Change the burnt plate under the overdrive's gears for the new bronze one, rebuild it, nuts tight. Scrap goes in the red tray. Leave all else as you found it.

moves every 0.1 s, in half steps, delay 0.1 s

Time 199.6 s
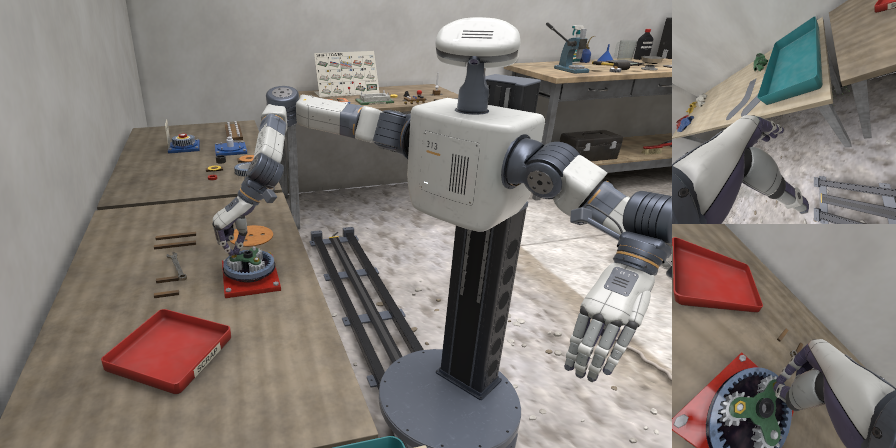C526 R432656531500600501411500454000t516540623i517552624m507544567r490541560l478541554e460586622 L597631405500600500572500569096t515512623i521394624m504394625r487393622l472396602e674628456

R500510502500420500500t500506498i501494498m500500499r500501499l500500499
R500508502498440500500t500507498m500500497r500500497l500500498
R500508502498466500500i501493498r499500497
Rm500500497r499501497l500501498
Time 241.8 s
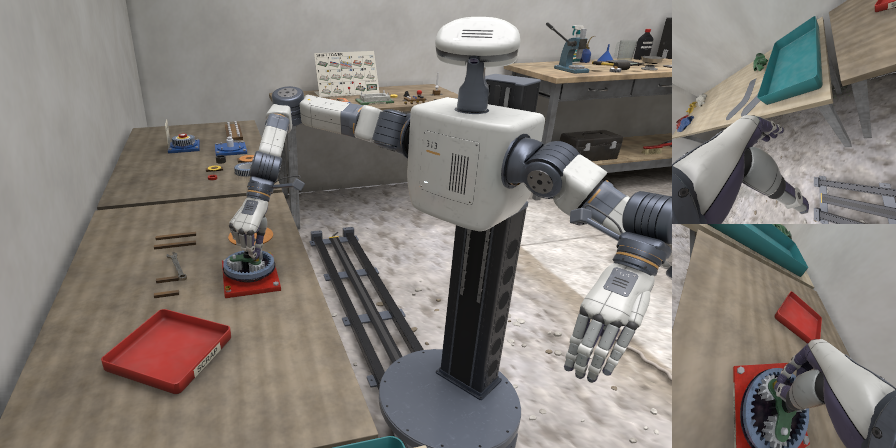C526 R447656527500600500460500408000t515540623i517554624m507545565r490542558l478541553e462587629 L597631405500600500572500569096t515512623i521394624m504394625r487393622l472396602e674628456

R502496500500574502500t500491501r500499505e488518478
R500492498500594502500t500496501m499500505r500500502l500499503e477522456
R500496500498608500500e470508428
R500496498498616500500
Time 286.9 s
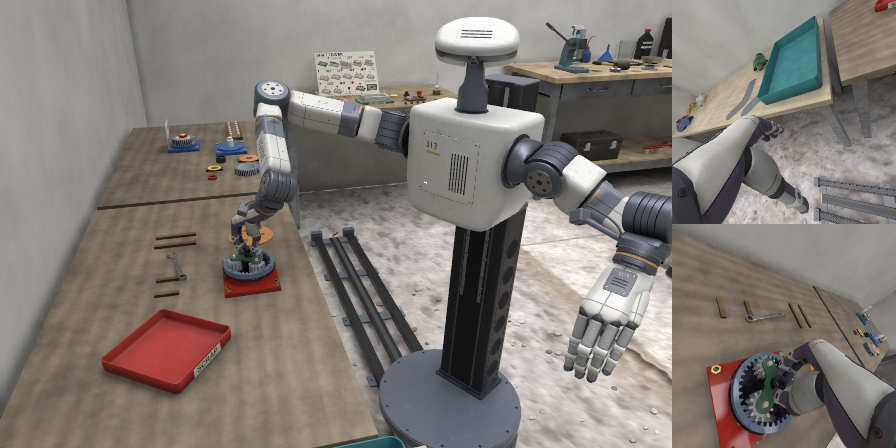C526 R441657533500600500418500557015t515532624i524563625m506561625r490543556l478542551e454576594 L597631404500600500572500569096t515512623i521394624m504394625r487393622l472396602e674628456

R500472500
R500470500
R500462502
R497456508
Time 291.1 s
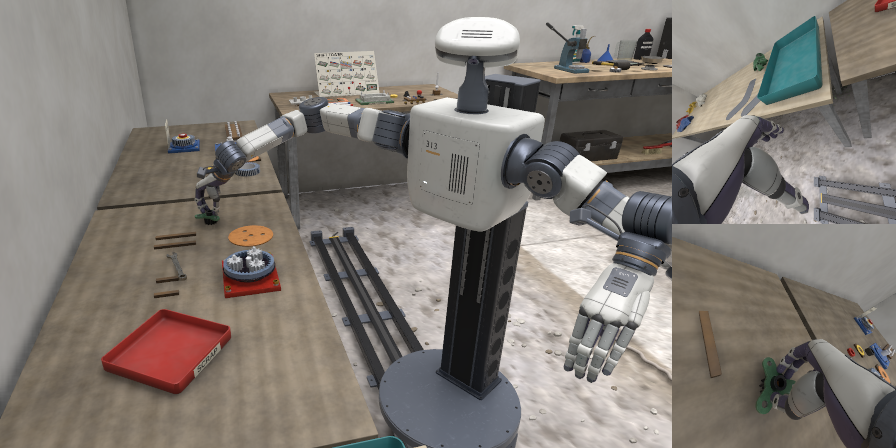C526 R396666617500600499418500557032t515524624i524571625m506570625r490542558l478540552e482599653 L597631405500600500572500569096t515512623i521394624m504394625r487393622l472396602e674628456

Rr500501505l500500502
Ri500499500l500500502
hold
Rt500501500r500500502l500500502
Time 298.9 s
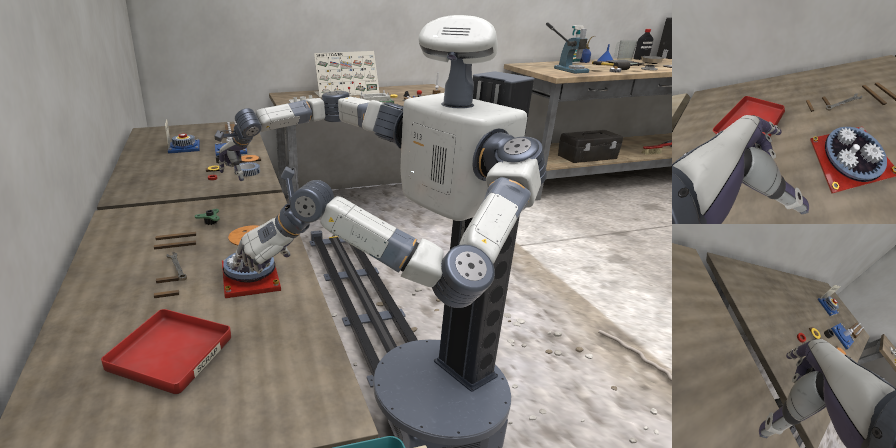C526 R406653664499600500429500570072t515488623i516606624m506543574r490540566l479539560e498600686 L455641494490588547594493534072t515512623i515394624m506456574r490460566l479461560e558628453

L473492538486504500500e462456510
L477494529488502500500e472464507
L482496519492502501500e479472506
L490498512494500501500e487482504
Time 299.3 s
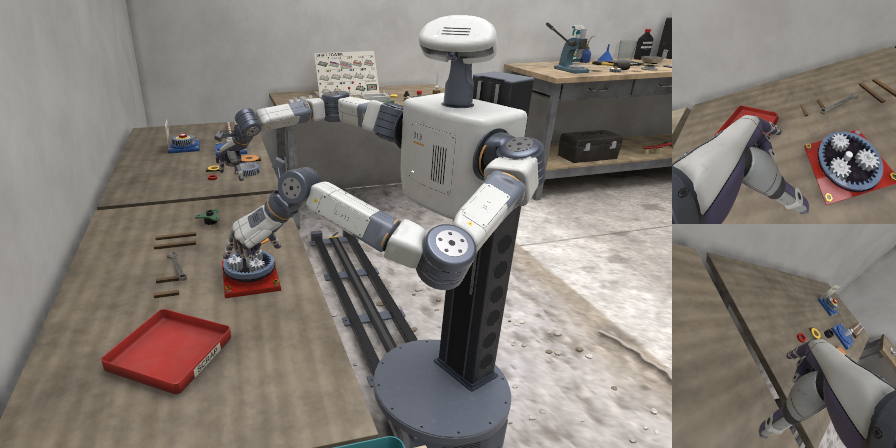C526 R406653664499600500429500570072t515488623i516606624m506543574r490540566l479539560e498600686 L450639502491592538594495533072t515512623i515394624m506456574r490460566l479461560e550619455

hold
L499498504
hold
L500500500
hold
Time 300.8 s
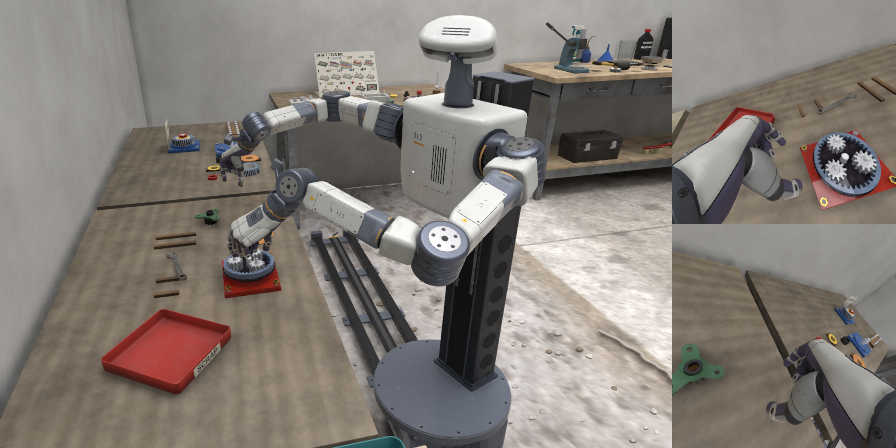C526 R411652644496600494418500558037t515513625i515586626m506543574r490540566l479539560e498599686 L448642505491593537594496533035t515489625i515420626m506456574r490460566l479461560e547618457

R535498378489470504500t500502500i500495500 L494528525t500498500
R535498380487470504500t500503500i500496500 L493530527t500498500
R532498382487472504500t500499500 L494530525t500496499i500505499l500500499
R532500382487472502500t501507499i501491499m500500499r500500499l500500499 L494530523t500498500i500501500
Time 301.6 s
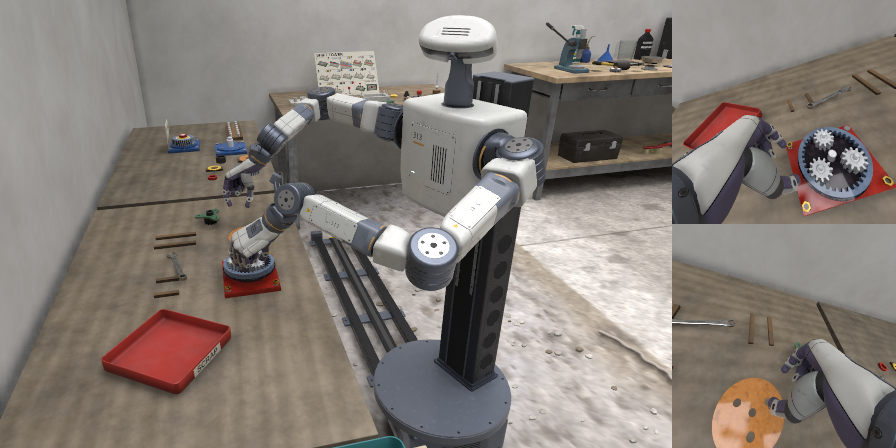C526 R425652595497597477402502521027t515517624i515575625m506544575r490540566l479539559e486595678 L446653513491593537594496533029t515484625i515423625m506456574r490460566l479461559e545624462

R530498381488470500500e446476446 L499524504
R532502382488470500500e447482442 L500526502
R530500383488472500500e448480436 L500526502
R529500387488474498500 L500526500
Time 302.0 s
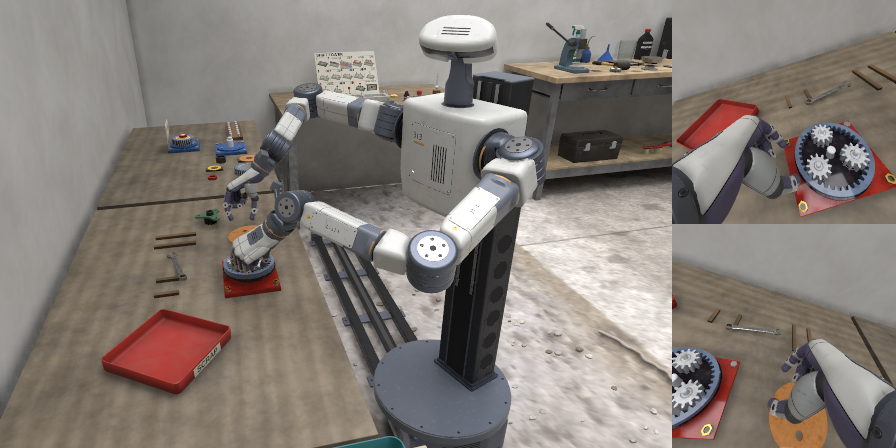C526 R431652571502595469400502501029t515516624i515577625m506544575r490540566l479539559e476591668 L446658514491593537594496533029t515484625i515423625m506456574r490460566l478461560e545626463

R525508403490476498500 L500526500
R519524426492482499500 L500522500
R511544457494488499500 L500522500
R505556481 L500520500
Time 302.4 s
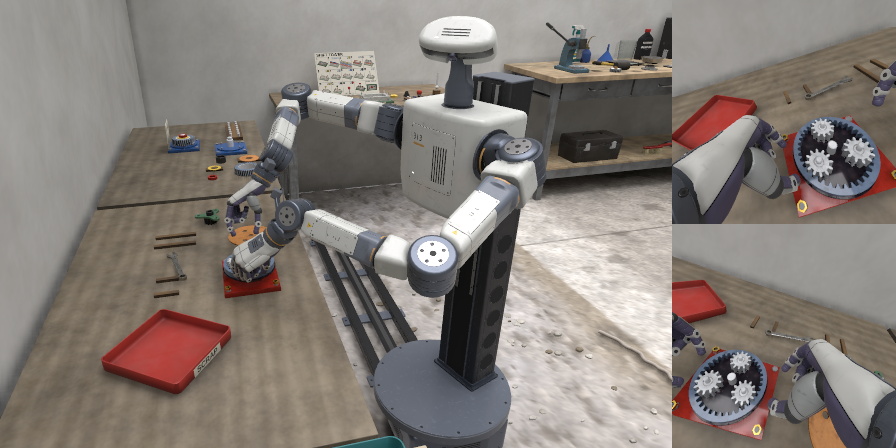C526 R436655553508593464401503486029t515516624i515577625m506544575r490540566l479539559e467589656 L446663514491593537594496533029t515484625i515423625m506456574r490460566l478461560e546629463

R503556496 L500518500
R500546500 L500512500
R500532502
R500516500
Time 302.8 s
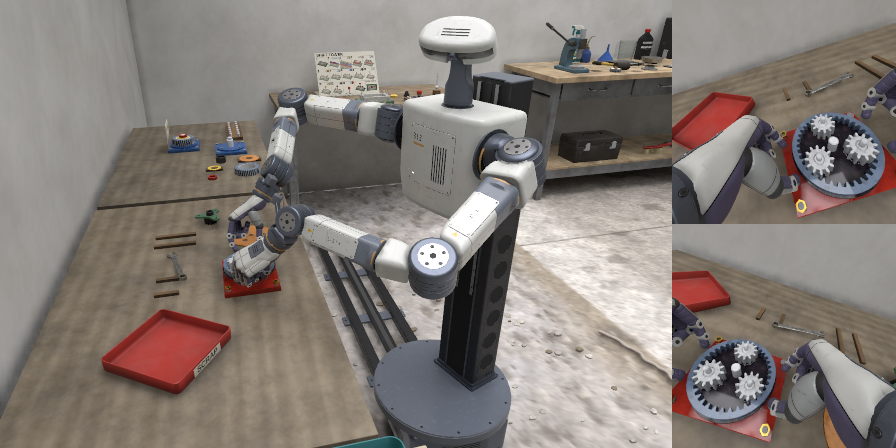C526 R436665552509593463401503484029t515516624i515577625m506544575r490540566l479539559e465592652 L446666514491593537594496533029t515484625i515423625m506456574r490460566l478461560e546630464

hold
hold
L500500500t500499500i504499500m499506498r500505499l502504499
Li505499500
Lm499506499r501505499l502503500
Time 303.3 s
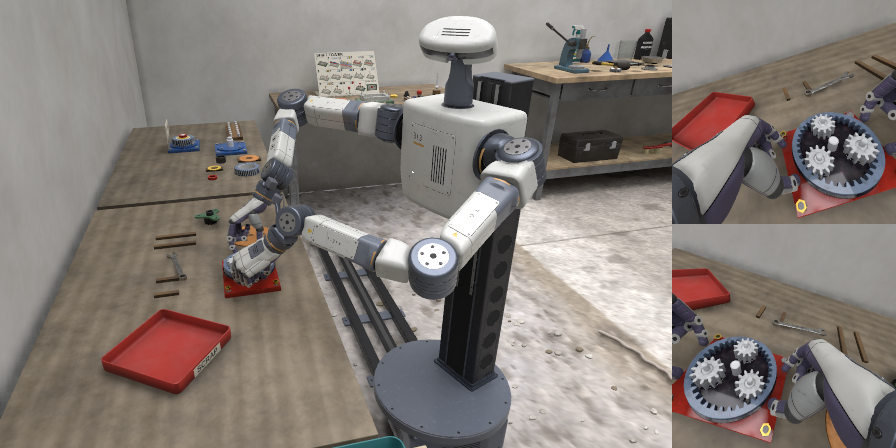C526 R436666552509593463401503484029t515516624i515577625m506544575r490540566l479539559e465593652 L446666514491593537594496533028t515483625i516423626m506458574r490461566l479462560e546630464

Li502500500m500504501r501503501l501502501
Lm500503503r500502502l501501501
hold
hold
hold
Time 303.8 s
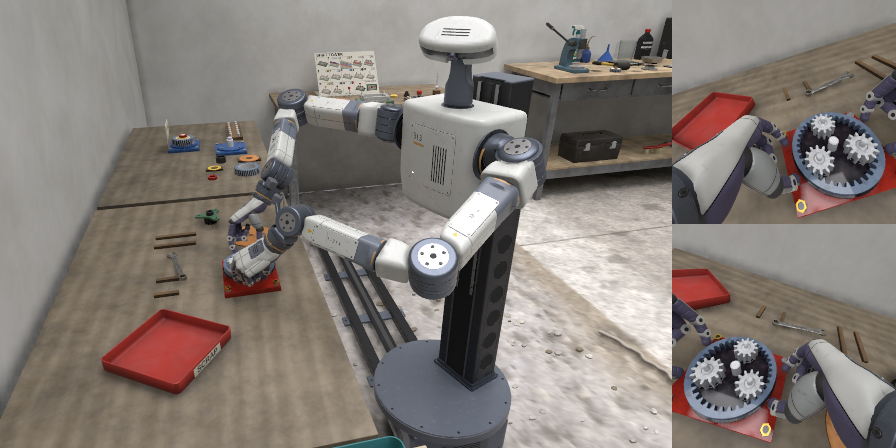C526 R436666552509593463401503485029t515516624i515577625m506544575r490540566l479539559e465593652 L446666514491593537594496533024t515483625i521422626m505465576r491467567l480466560e546630464

hold
Rt500501500i504501500m499495499r501495498l502497499
hold
Ri504501500m499495499r501496499l501497500
Ri503500500m500496500r500497501l501498502
Rr500498502
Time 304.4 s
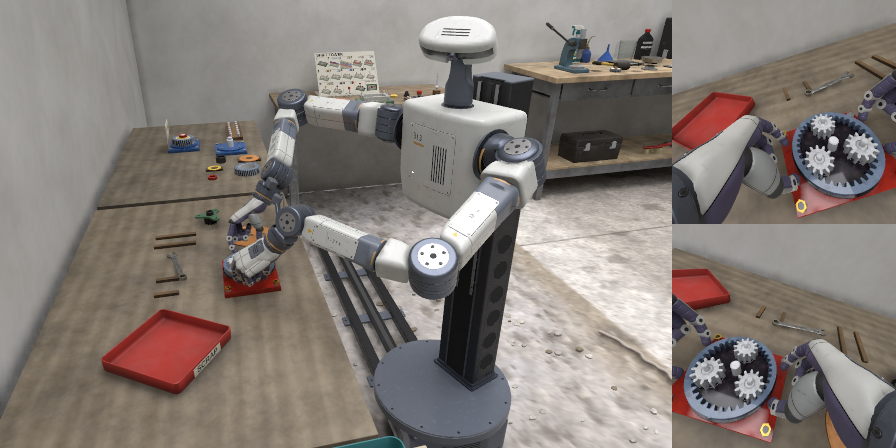C526 R436666552509593463401503485026t515517624i520578625m505538574r491535565l480536559e465593652 L446666514491593537594496533024t515483625i521422626m505465576r491467567l480466560e546630464

Rm500497502r500498502
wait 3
R501500496 L499500504
R501500492 L499500508
R502500490 L498500512
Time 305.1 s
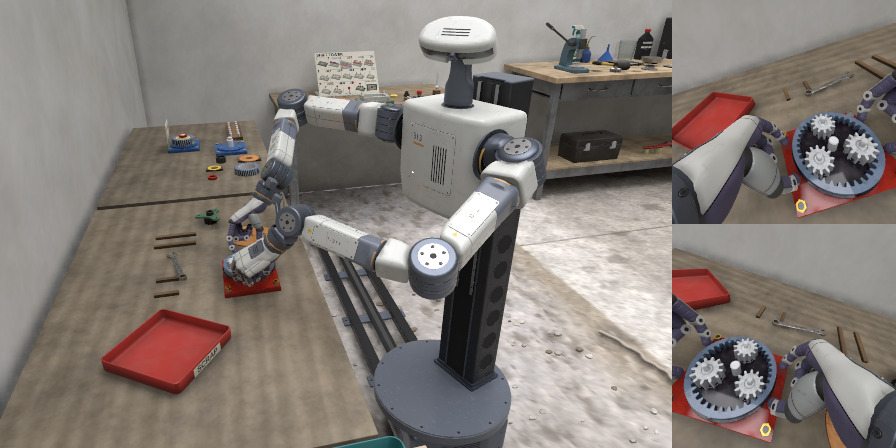C526 R436666552509593463401503485024t515517624i521577625m505534576r491533567l480535560e464593652 L446666514491593537594496533024t515483625i521422626m505465576r491467567l480466560e546630464

R502500488 L498500512
R504500487 L496500513
R505500485 L496500513
R505500485 L496500513
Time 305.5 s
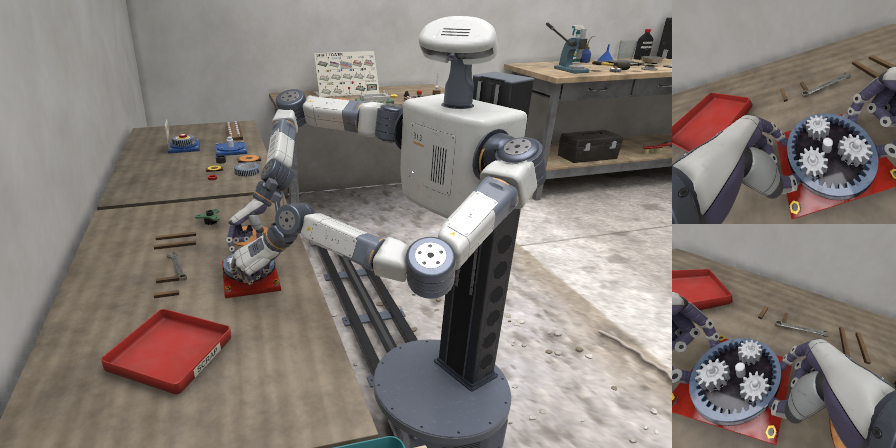C526 R437666550509593463401503485024t514517624i521578625m505534576r491533567l480535560e463593650 L445666516491593536594496533024t514483625i521422626m505465576r491467567l480466560e545631465

R505500485t505499501 L497500516500502500500t503500500i501500500
R505500485t508499501 L497502516t506499499i502500500
Rt511499501i502499501 L497502518t509499499i504500500
Rt515499501i504498501 Lt512499499i505501500
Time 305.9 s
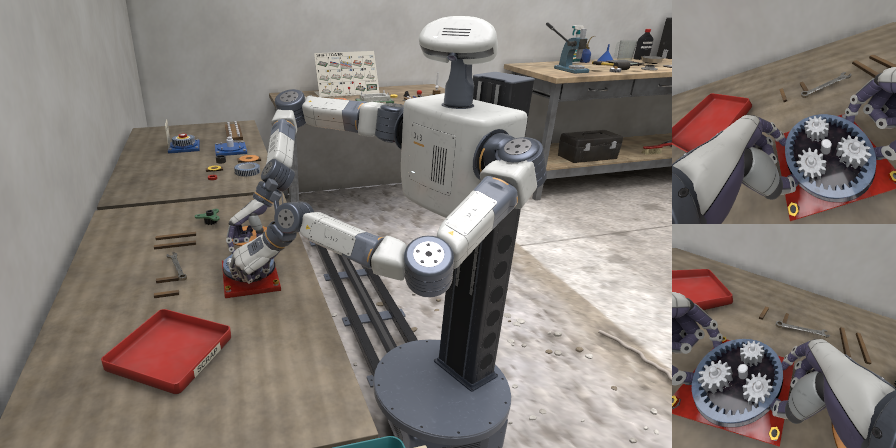C526 R437666549508593464401503485024t511517624i520578625m505534576r491533567l480535560e463593648 L445666517491593536594496533024t512483624i520422625m505465576r491467567l480466560e544630466

Rt518500500 L499500518t515498500i505502500
R507496485e495492491 L499494518
R507490483498498500500 L499488520
R507482483 L499482520
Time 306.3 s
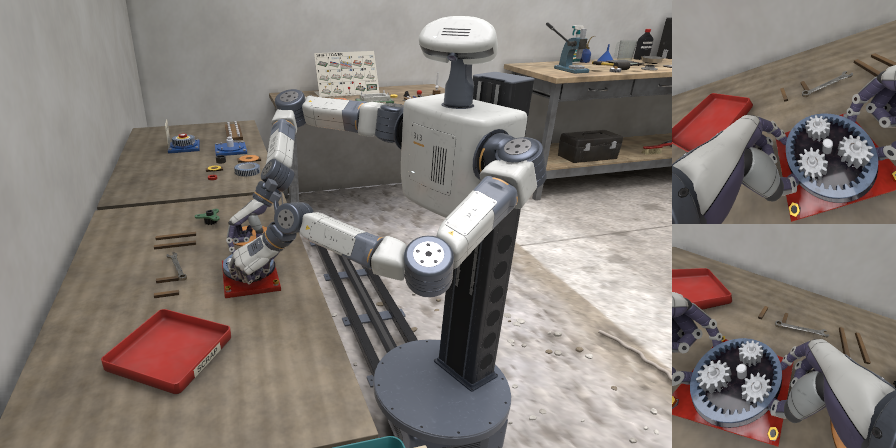C526 R437666549508593464401503486025t514516625i521578626m505534576r491533567l480535560e463593648 L445666516491593535594496534025t514483623i522421625m505465576r491467567l480466560e544630466

R507474483 L498476522
R507468483 L498468522
R507464483 L498464522
R507456483 L500458522t501500501i498502500e488478500
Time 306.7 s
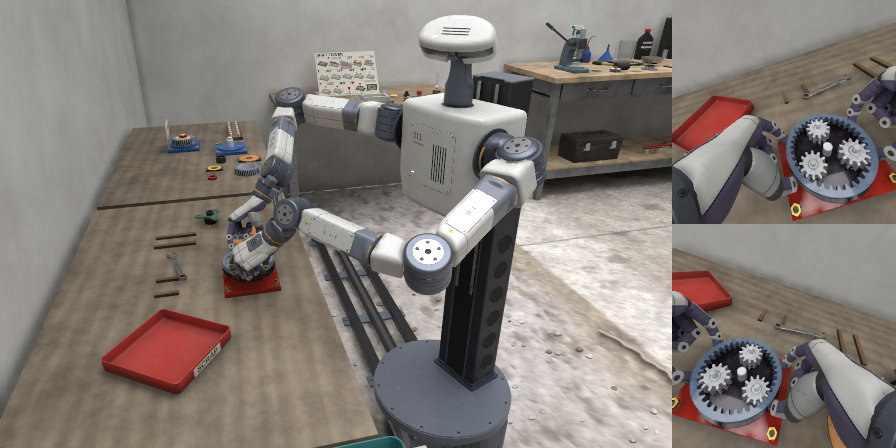C526 R437663549508593465401503486025t514516625i521577626m505534576r491533567l480535560e463591649 L445663516492593535594496533025t514483624i523421625m505465576r491467567l480466560e544629466

R507452483 L500454522t501499502i496503500
R507458483 L501458520t504500502i497505500
R506468487 L499470520t511501502i500507500
R506482489 L499480520t519502501i505509500
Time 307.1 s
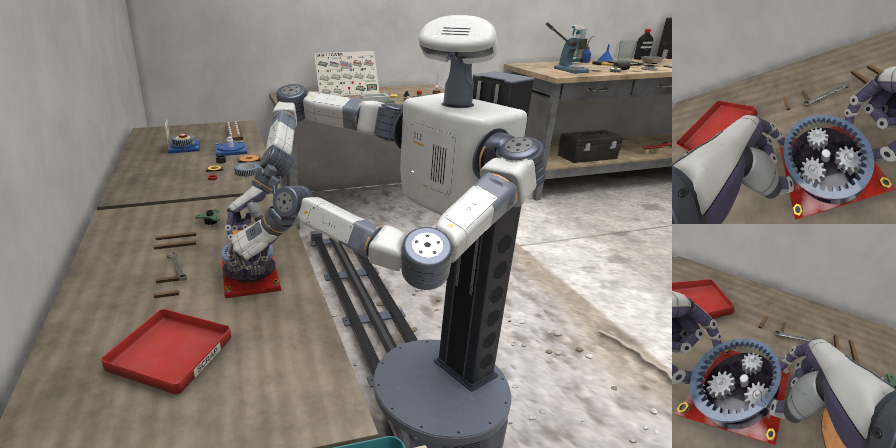C526 R437655548508593464401503485025t516516625i522577626m505534576r491533567l480535560e464589650 L445656517491593535594496533024t508482624i517420625m505465576r491467567l480466560e543625464

Lt523501499i504509499
hold
hold
Rt501502500i498500499
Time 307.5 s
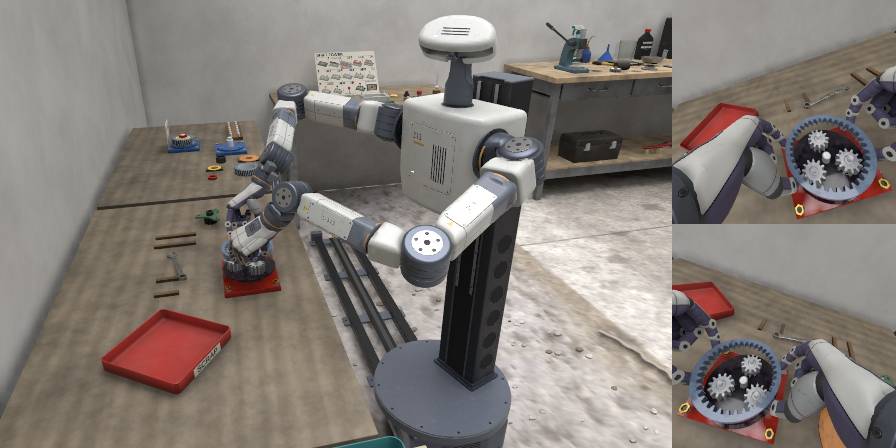C526 R437654549508593465401503485025t515516625i522577626m505534576r491533567l480535560e464588650 L445654516492593535594496533026t513486625i519424625m505465576r491467567l480466560e542624464

R507494481t501503499i497502498 L501496516
R511494473t504503499i497503498 L505496509
R517496458t512501500i500499499 L508496487
R523496439t520499501i504495501 L516496468
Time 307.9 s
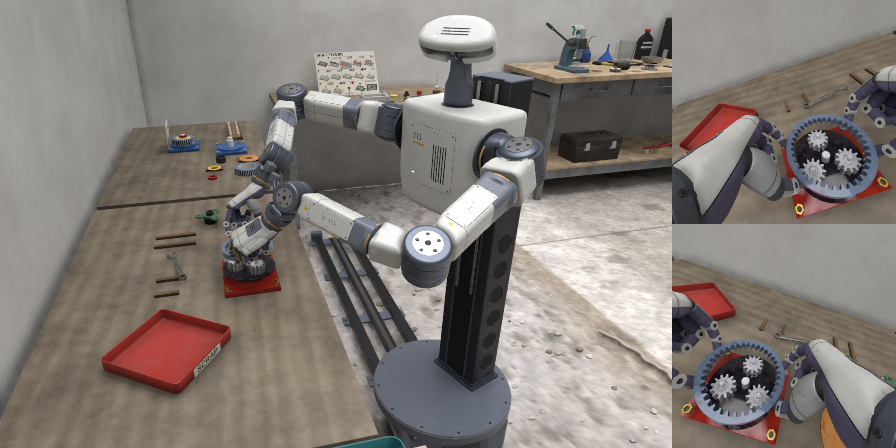C526 R437653547509593464401504485023t507520623i518582624m505534576r491533567l480535560e464588649 L445654516492593535595496532027t517488624i520426625m505465576r491467567l480466560e543624464

R528494420t520497501i504494501e471488422 L521498447
R535494404e469484407 L528498432t496491500i502494501
R541494393 L531496424t495487499i504491501
R541494389 L532494420t497485498i506491500e552494458
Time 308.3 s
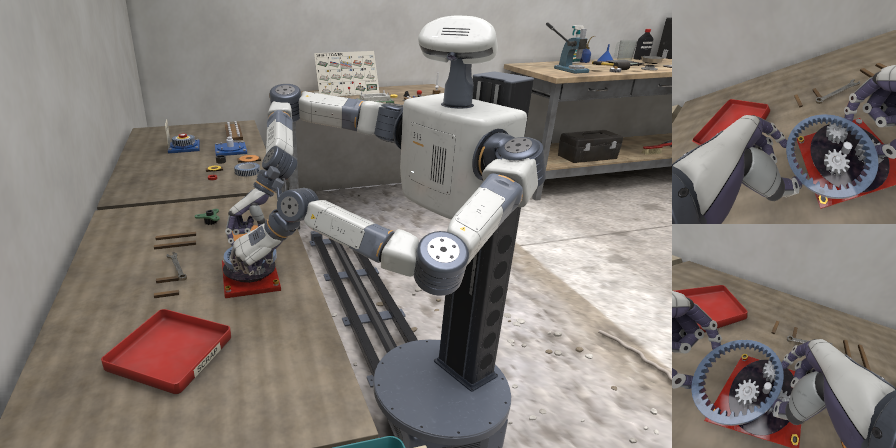C526 R441654536509593464401504485025t511517624i520579625m505534576r491533567l480535560e459586637 L449654504492593535594496533026t514486624i520424625m505465576r491467567l480466560e550624457

R539494391 L532496418t505491499i506499499e553490460
R539496391t498505501i502499501 L532494418t513500501i505507500
R539494389t495508501i503499501 L534496419t520509502
R541496389t495510500i504498501 L534496419
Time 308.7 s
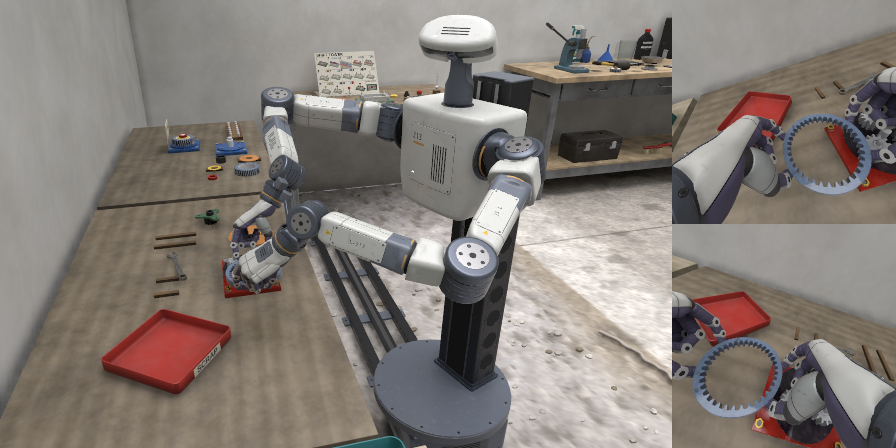C526 R447653516508593464401503486027t516515624i520579625m505534576r491533567l480535560e455585616 L456654485492593535594496534020t509474623i522412625m505465576r491467567l480466560e561623449

R541500391t502508500i504494500 L532502418
R543512394t510504500i504489499 L530514422
R535534413t517501499i503488499 L522536443
R524560443 L511564473
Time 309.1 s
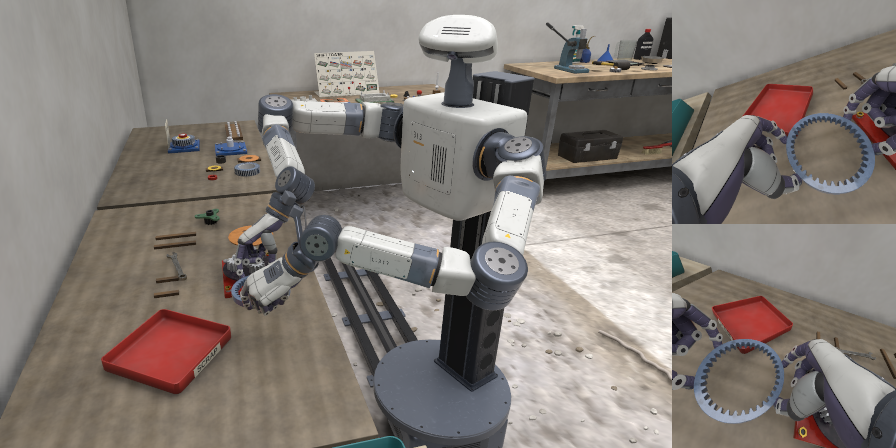C526 R454655498508593465401504486023t508521624i520583626m505534576r491533567l480535560e456587596 L462655466491593535594496534027t517484625i522419625m505465576r491467567l480466560e571622444

R515572470 L502578500t497498499e509528508
R509566483t508498501i502490499 L495572515t496497499
R508548487t511499501 L495550519t497497499i503503500
R508530487t512502501i503491499 L497534520t502498500
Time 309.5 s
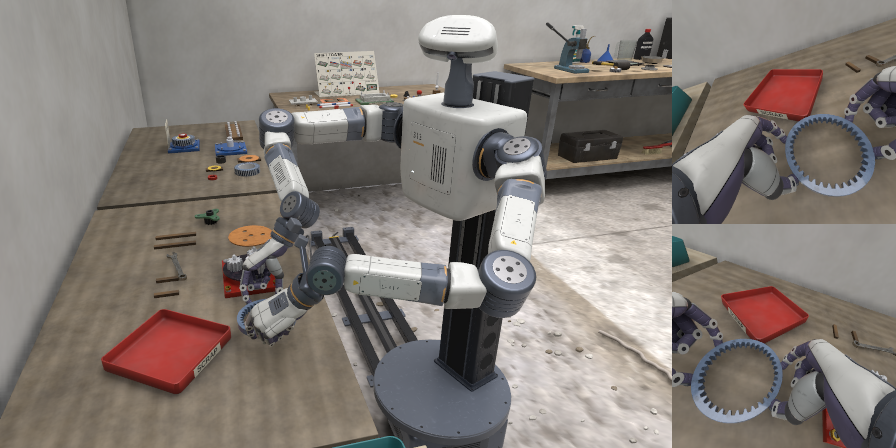C526 R456668492508593465401504486026t513515624i521578626m505534576r491533567l480535560e457595589 L464668460491593535594496533026t512482624i522418626m505465576r491467567l480466560e574627444

R508518487t513508500 L499520518t508499501
R506510487t512514499 L497514518t513500501
R506506489t510518498 L497510520
hold
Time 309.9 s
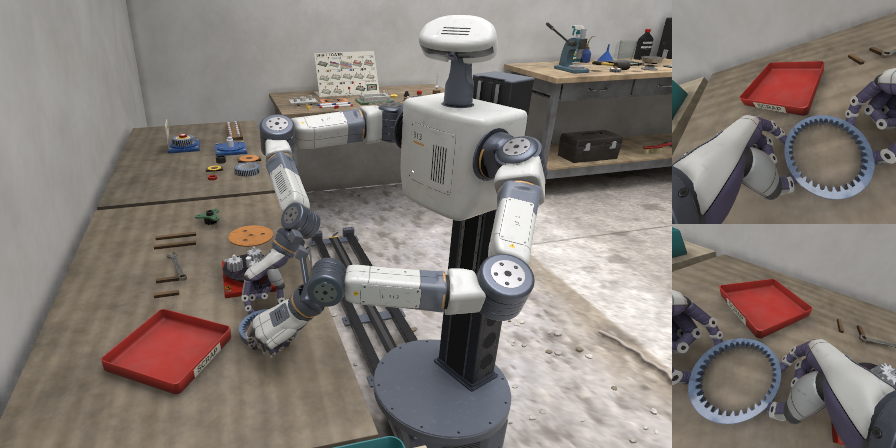C526 R456674492508593465401503486028t516512625i522576625m505534576r491533567l480535560e458599588 L464673460491593535594496534025t511482624i522417625m505465576r491467567l480466560e575629445

Lt505501500
Lt506502501
Lt509502501
Rt503511499i501493499 L497500520t503499500i498503500m501491499r499493499l499495499
R505498493t501504500i500498500 L497500516t503495500i493505500m501492498r500493498
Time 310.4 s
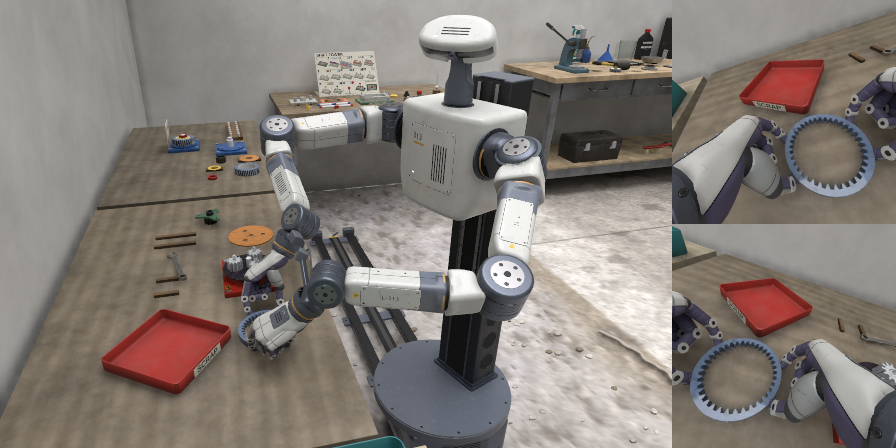C526 R456674492508593464401503486025t515516625i522578626m505534576r491533567l480535560e458599588 L464674460491593535594496534026t512483624i522417625m505465576r491467567l480466560e574629445

R504498499t501499500i500501500 L498500510t503492499i494507500m501495497r500496497l500498498
R501498504t502498500i501499500 L500500500t505493500i498506500m500500497r500500497l501500497
R500498510 L503502492m500500497r500500497l501500497
R498498512e496494511 L504502489t505496500m500500497r500500497
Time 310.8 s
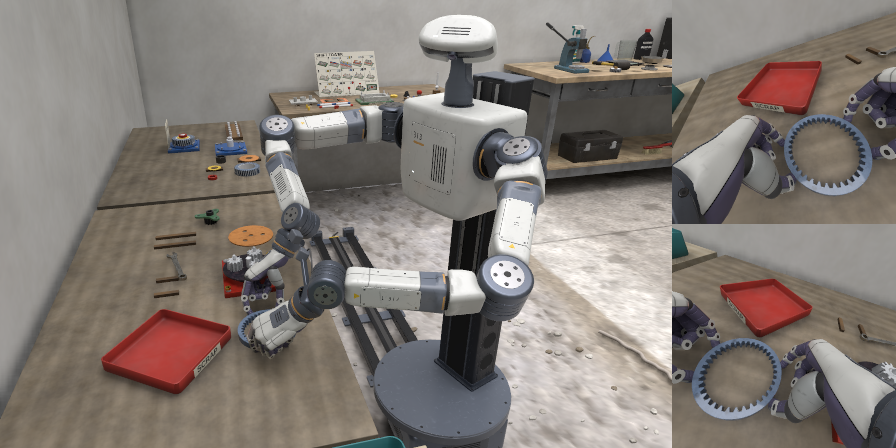C526 R456674493509593464401503485027t514516625i522581626m505534576r491533567l480535560e457599589 L464674460491593536595496532025t511480624i516421626m506458572r490461564l479462557e574630445

R498500514i500498500e496492510 L504500487t503497500m500499498r500499498l500499499e505496497
R496502511 L502500488t502509500i499498500m500498504r500499504l500499503
R497498508t500498500i496499500m500504499r500503499l500501500 L502498490i499497500
R499492504i496500500m501506499r500503501 L503494496t500508500m500499504l500500503
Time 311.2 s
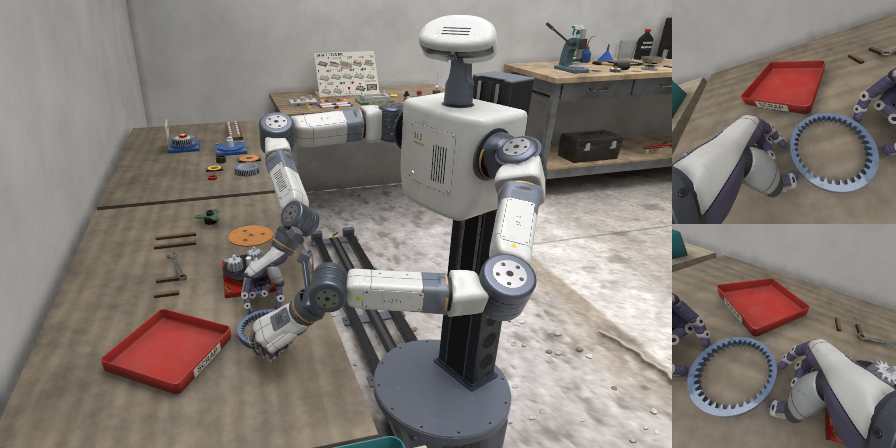C526 R455674495509593463401503485026t515515625i522579626m505535576r491533567l480535560e457598591 L465674458491593536595496532026t515481624i516422625m506457572r491461564l479461558e575629445

R500478500t500499500i496500500m501507499r499505499l500501500 L500480498
R500462500i496501500l500501500 L500462500
R500450500m500503500r499503499l500501500 L500448500
R500436502r500502500l500501500 L500434500
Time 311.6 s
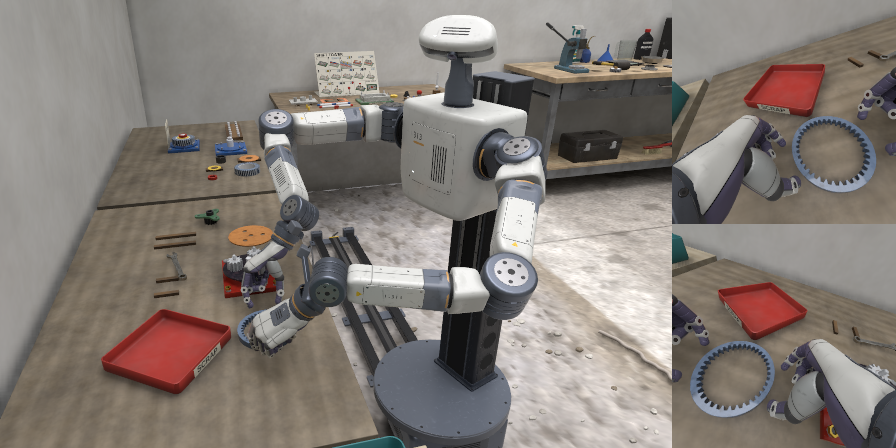C526 R455669495509593463401503485031t515514625i517579626m506542575r490538566l480536560e457596592 L465669458491593536595496532033t515486624i515421625m506456574r491460566l479461559e575628444

R500434500l500501500 L500434500
R500446500r500501500l500501500 L500446500
R500466500l500501500 L500466500
R500484500l500501500 L500482500
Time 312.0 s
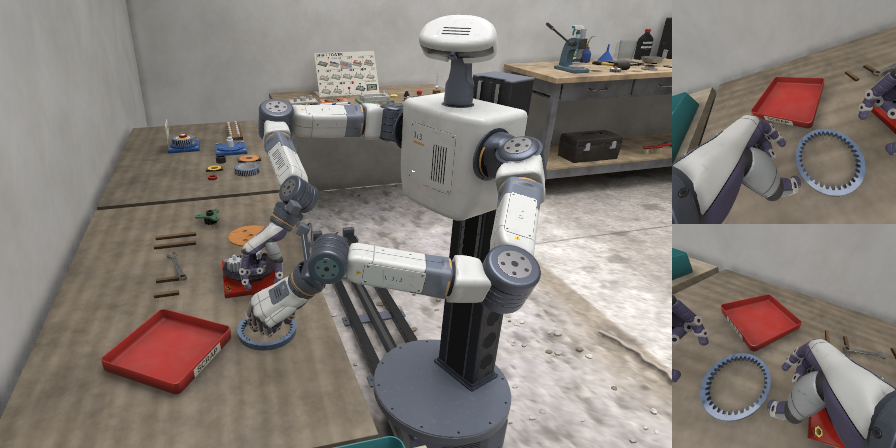C526 R456657495509593463401503485032t515514625i516579626m506543575r490540566l479537560e456589594 L465657458491593536595496532033t515486624i515421625m506456574r491460566l479461559e575623442

R500496500l500501500
L500500500
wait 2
R500490502 L500488500498500500500
R496480511504500501500 L504474501494502499500
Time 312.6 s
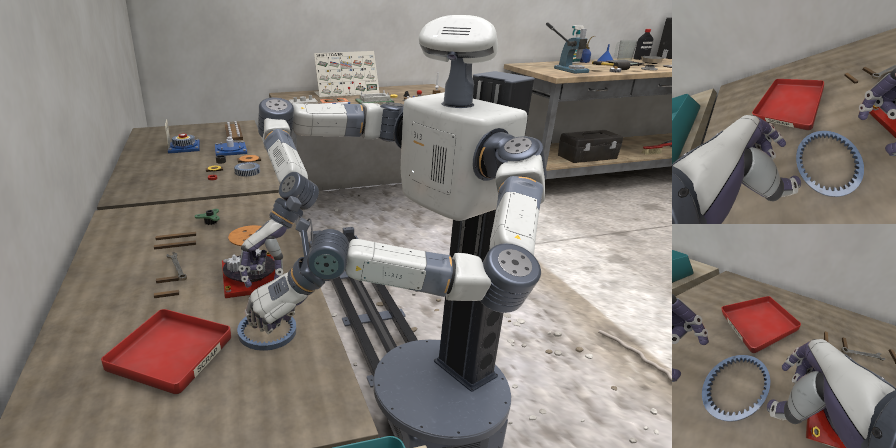C526 R456656495509593463401503485032t515514625i516579626m506543575r490540566l479538560e456588594 L465656458491593536595496532033t515486624i515421625m506456574r491460566l479461559e575622442

R489480539514500502500 L528458505486504498500
R482488570525498506500 L559450510480504497500
R476496595533496510500 L591452516476506496500e566464471
R472498605537496510500 L610458519475506494500e580464471
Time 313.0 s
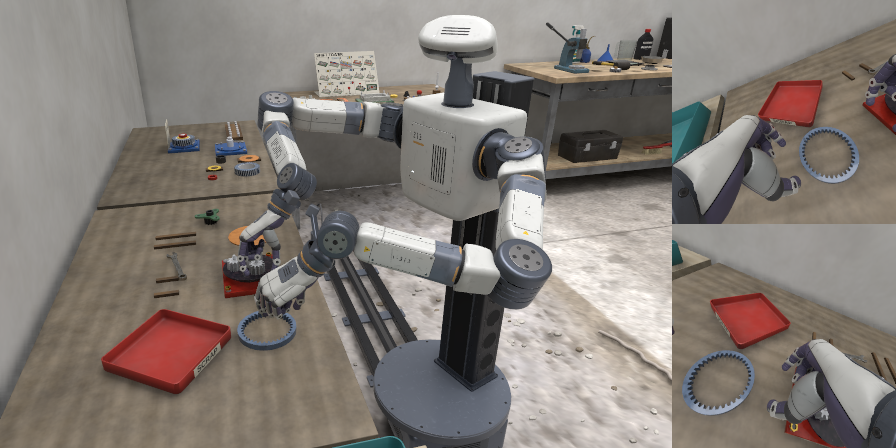C526 R453653505506596474401502484032t515514625i516579626m506543575r490540566l479538560e456584598 L472648458493596527595498531033t515486624i515421625m506456574r491460566l479461559e578619440

R473504601537498508500e501468541 L621464519475508494500e588464474
R478512583533498508500e503474527 L619466518475508494500
R485530554521498506500e500496514 L609470515477506494500
R491546529512498502500 L597472515479506494500
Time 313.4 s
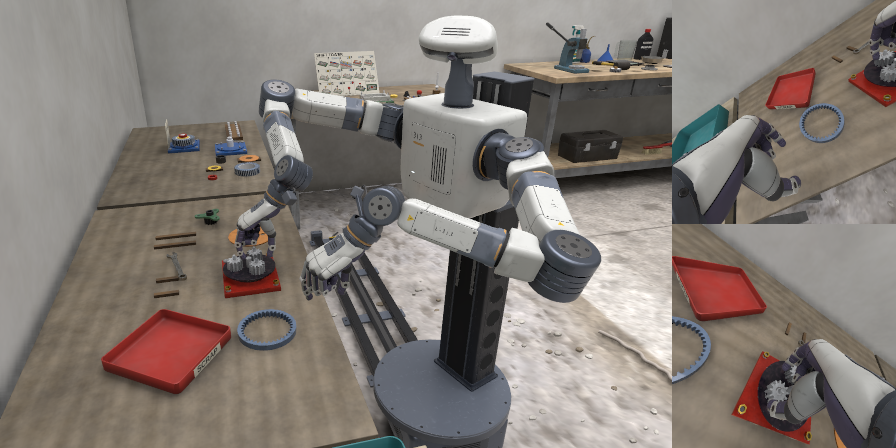C526 R448654524501600497402500483032t515514625i516579626m506543575r490540566l479538560e456578607 L496641461497600509596500526033t515486624i515421625m506456574r491460566l479461559e595612435

R496548510504500501500 L571480510487504496500
R500538502 L545488508490504496500
R500522500 L522496504
hold
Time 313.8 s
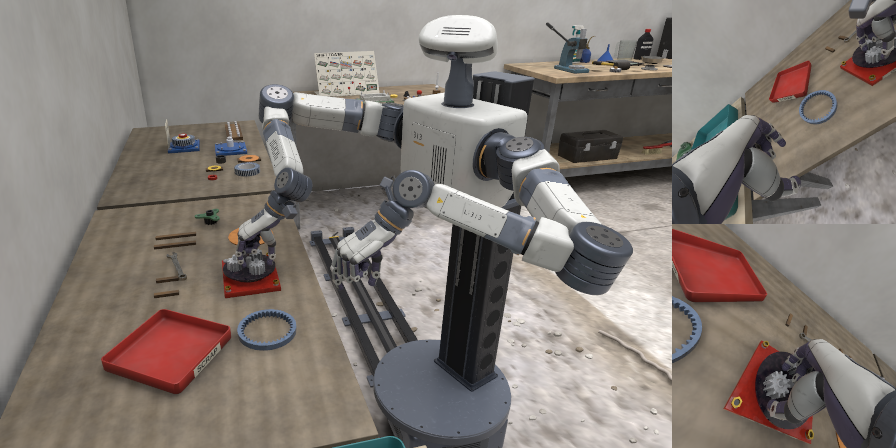C526 R447663527500600500402500482032t515514625i516579626m506543575r490540566l479538560e456582607 L509637463500600500597501524033t515486624i515421625m506456574r491460566l479461559e606607434

L500500500
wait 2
Rt500512500i500488500
hold
Rt500512500i500488500
